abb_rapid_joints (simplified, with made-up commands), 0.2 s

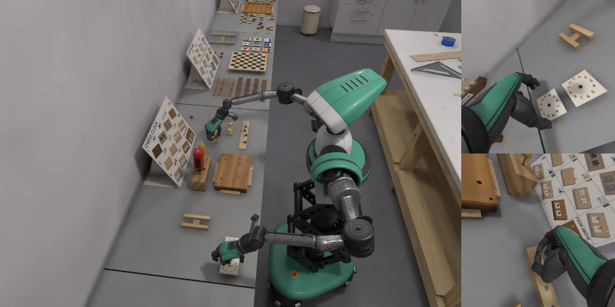R joints 83 53 -88 68 108 -49 -40, 618 -296 888, 0 -1 -100, 71 71 -1, 0, tips 17 36 106, 19 55 108, 6 43 70, -10 40 62, -21 40 56. L joints 60 106 -69 113 85 -38 14, 424 476 943, 0 0 -100, -100 0 0, 84, tips 15 3 125, 24 -96 125, 6 -96 125, -10 -40 66, -21 -39 60. Torso joints 268. Base. Camera 334 1166 2155, 9 -73 -68, -99 -13 1
T_ROB_R: MoveAbsJ [83.4,52.7,-88.4,67.8,108.5,-48.6,-40.1], v10, fine, tool0;
T_ROB_R: g_MoveTo 0.0;
T_ROB_R: Set_thumb [17.2,35.8,105.9];
T_ROB_R: Set_index [18.7,54.8,107.6];
T_ROB_R: Set_middle [6.4,43.4,69.6];
T_ROB_R: Set_ring [-9.6,40.4,61.9];
T_ROB_R: Set_little [-21.4,39.5,56.0];
T_ROB_L: MoveAbsJ [59.8,105.7,-68.6,113.1,84.6,-37.8,13.9], v10, fine, tool0;
T_ROB_L: g_MoveTo 83.5;
T_ROB_L: Set_thumb [14.8,2.6,124.6];
T_ROB_L: Set_index [24.0,-96.0,125.2];
T_ROB_L: Set_middle [6.1,-95.8,125.4];
T_ROB_L: Set_ring [-9.7,-39.8,65.9];
T_ROB_L: Set_little [-21.4,-39.2,59.6];
Set_torso [267.6];
Set_base [0.0,0.0,0.0];

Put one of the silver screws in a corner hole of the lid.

T_ROB_R: MoveAbsJ [85.4,53.4,-87.7,69.0,107.7,-50.9,-38.4], v150, fine, tool0;
T_ROB_R: Set_thumb [17.3,37.9,105.1];
T_ROB_R: Set_index [18.9,53.0,106.7];
T_ROB_R: Set_middle [6.3,43.3,68.5];
T_ROB_R: Set_ring [-9.6,41.1,61.5];
T_ROB_R: Set_little [-20.9,40.2,55.4];
T_ROB_L: g_MoveTo 83.3;
T_ROB_L: Set_thumb [14.9,2.5,124.6];
T_ROB_L: Set_index [24.0,-96.2,125.2];
T_ROB_L: Set_middle [6.1,-95.4,125.3];
T_ROB_L: Set_ring [-9.8,-40.5,65.4];
T_ROB_L: Set_little [-21.3,-39.2,59.6];
Set_base [0.1,-0.1,0.0];
